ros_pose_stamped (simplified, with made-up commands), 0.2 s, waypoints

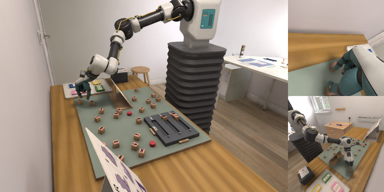R 172 -763 80, 0 0 -100, -61 -79 0, 17, tips 15 24 124, 15 69 125, 7 43 74, -10 41 66, -22 39 60. Base. Camera 1138 -700 534, -86 25 -44, 27 96 2
pose: {position: {x: 0.1721, y: -0.7632, z: 0.0796}, orientation: {x: -0.946, y: 0.325, z: 0.000, w: 0.002}}
gripper: {position: 0.0168}
thumb: {thumb_x: 0.0154, thumb_y: 0.0244, thumb_z: 0.1240}
index: {index_x: 0.0148, index_y: 0.0689, index_z: 0.1252}
middle: {middle_x: 0.0067, middle_y: 0.0434, middle_z: 0.0739}
ring: {ring_x: -0.0102, ring_y: 0.0406, ring_z: 0.0663}
little: {little_x: -0.0216, little_y: 0.0389, little_z: 0.0597}
base: {forward: 0.0000, left: 0.0000, turn_left: 0.000}

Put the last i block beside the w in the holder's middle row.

pose: {position: {x: 0.1442, y: -0.7823, z: 0.0785}, orientation: {x: -0.924, y: 0.382, z: 0.002, w: -0.001}}
gripper: {position: 0.0171}
thumb: {thumb_x: 0.0155, thumb_y: 0.0243, thumb_z: 0.1240}
index: {index_x: 0.0146, index_y: 0.0687, index_z: 0.1252}
middle: {middle_x: 0.0066, middle_y: 0.0435, middle_z: 0.0741}
ring: {ring_x: -0.0102, ring_y: 0.0407, ring_z: 0.0664}
little: {little_x: -0.0214, little_y: 0.0388, little_z: 0.0598}
